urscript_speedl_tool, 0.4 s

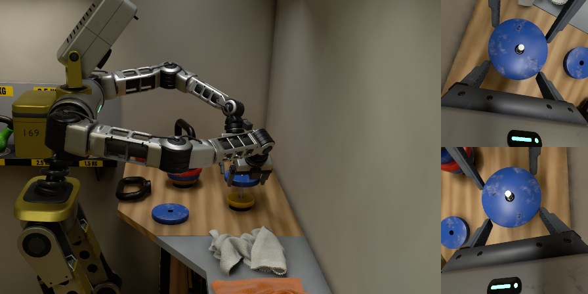R 121 703 1616, -13 84 53, 97 0 24, 100. L 99 700 1704, 13 87 -47, -96 -1 -27, 98. Base. Camera 813, 2 34 94, 100 -6 0

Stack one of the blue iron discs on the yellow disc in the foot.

speedl(in_tool([-0.078, -0.001, 0.108, -0.01, 0.00, 0.00]), a=5) # right
rq_move(42) # right
speedl(in_tool([-0.070, 0.000, 0.113, 0.00, 0.00, 0.00]), a=5) # left
rq_move(40) # left
set_base([0.000, 0.000, 0.000])
